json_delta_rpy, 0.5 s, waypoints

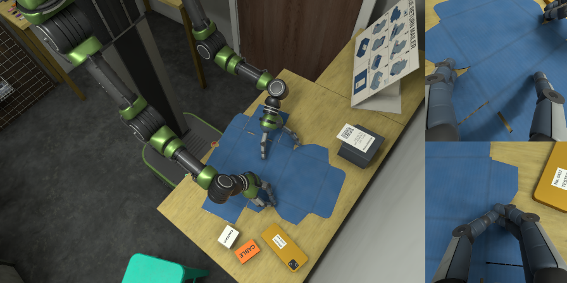R 747 -123 842, 63 22 -74, 33 -94 0, 0, tips 0 -4 145, 12 4 146, -12 4 146. L 655 74 840, 67 -36 -64, -48 -88 -1, 126, tips 0 75 145, 12 -74 147, -12 -75 146. Base. Camera 931 -440 1913, -42 30 -86, 75 64 -14

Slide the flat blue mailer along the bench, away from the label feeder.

{"right": {"position": {"x": -84.1, "y": -3.5, "z": -2.2}, "rotation": {"roll": 0.2, "pitch": 0.3, "yaw": -6.4}, "thumb": {"thumb_x": 0.0, "thumb_y": 1.6, "thumb_z": -0.9}, "index": {"index_x": 0.0, "index_y": -2.3, "index_z": -1.5}, "middle": {"middle_x": 0.0, "middle_y": -1.7, "middle_z": -0.9}}, "left": {"position": {"x": -59.3, "y": 5.2, "z": 1.1}, "rotation": {"roll": -0.3, "pitch": 0.0, "yaw": -6.4}, "middle": {"middle_x": 0.0, "middle_y": 2.1, "middle_z": 1.0}}, "base": {"forward": 0.0, "left": -0.2, "turn_left": 0.0}}
